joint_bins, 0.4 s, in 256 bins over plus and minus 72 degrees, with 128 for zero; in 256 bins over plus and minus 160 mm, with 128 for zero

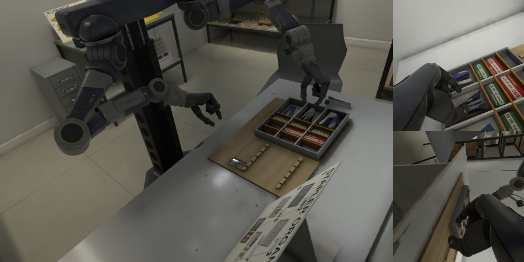R joints 60 62 -125 134 3 -44 -2, 353 -28 831, 71 5 -71, -2 100 5, 14, tips 15 26 124, 15 68 125, 6 43 74, -10 40 66, -21 39 60. L joints 55 94 -113 85 92 -27 40, 585 231 835, -1 -35 -94, -100 -2 2, 15, tips 15 -26 124, 16 -68 125, 6 -44 74, -10 -40 66, -21 -39 59. Torso joints 492. Base. Camera 908 -581 1397, -61 50 -61, 72 68 -16

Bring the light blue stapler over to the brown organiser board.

128 128 127 128 127 129 128 38 128 128 128 128 128 128 128 128 128 128 128 128 128 128 128 139 112 145 119 143 121 40 61 128 130 128 128 126 128 128 128 128 128 128 128 128 128 128 129 128 128 128
